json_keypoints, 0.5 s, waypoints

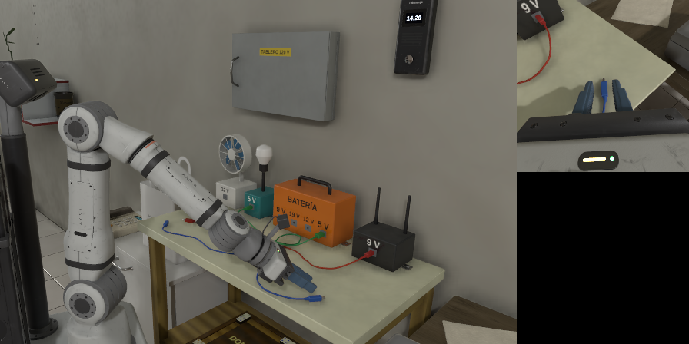R 491 -252 47, 76 -26 -60, -32 -95 1, 29. Camera -4 -980 551, 43 86 -27, 90 -44 2
{"arm": {"points": [399.9, -220.5, 118.7, 498.6, -228.4, 46.6, 483.2, -274.7, 47.2]}}

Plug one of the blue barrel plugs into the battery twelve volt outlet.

{"arm": {"points": [416.0, -228.0, 92.3, 513.3, -234.2, 18.2, 498.3, -280.7, 18.5]}}
